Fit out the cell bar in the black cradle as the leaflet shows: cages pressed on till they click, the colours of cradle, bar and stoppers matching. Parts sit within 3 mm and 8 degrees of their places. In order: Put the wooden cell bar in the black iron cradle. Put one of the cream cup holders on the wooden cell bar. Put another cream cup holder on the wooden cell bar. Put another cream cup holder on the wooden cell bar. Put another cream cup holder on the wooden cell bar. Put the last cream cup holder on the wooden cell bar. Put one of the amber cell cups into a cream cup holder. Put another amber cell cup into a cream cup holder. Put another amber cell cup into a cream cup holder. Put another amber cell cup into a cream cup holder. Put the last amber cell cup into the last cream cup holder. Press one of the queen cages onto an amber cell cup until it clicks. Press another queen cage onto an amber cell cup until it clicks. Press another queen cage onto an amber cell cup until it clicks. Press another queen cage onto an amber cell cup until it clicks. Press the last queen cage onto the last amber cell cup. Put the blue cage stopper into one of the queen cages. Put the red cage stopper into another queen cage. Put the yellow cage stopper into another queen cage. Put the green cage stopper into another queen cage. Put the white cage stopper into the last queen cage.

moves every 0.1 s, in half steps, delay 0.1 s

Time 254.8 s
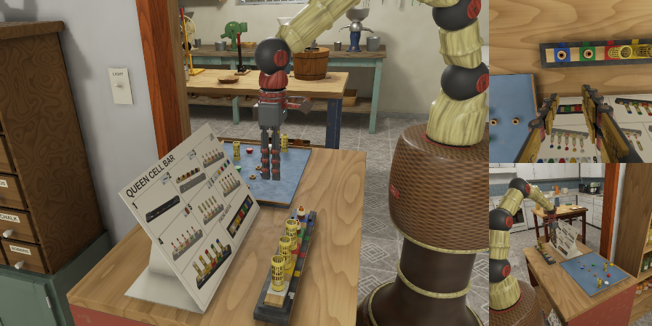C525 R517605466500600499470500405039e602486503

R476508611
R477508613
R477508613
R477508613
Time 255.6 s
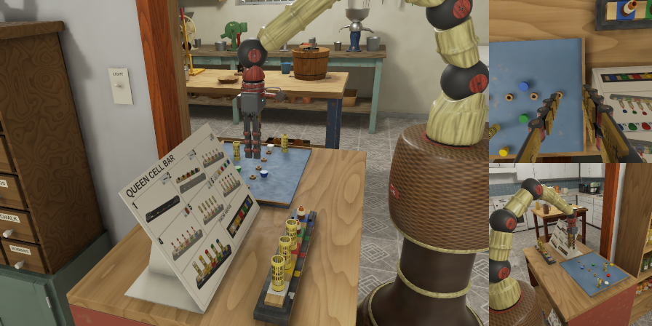C525 R506610510500600499470499405039e596488522

R476508611
R476508611
R476508611
R477510613
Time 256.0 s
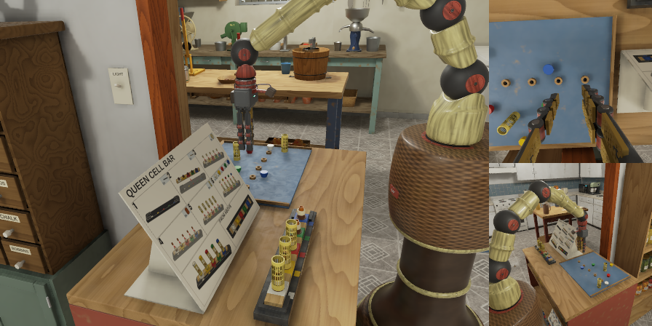C525 R500613532501600499470500405039e592491532

R475508613
R477508613
R476508611
R476508609
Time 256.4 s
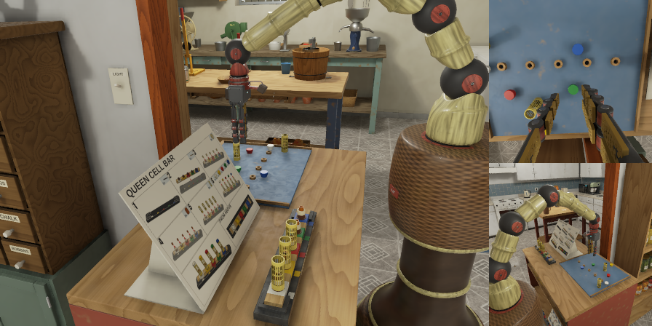C525 R495615555501600499470499405039e587496542

R477512605
R480516596
R487524573
R491528546
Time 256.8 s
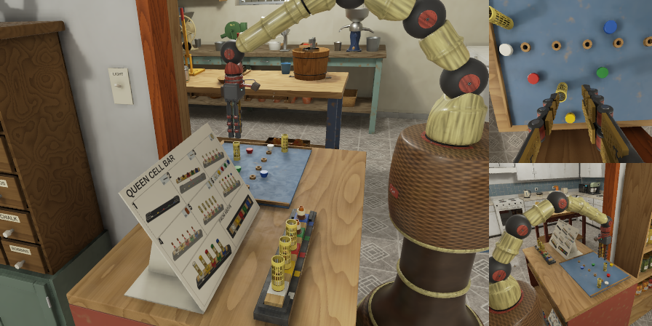C525 R490620575501600499470499405039e583504552

R497524519
R500516502
R503508495
hold
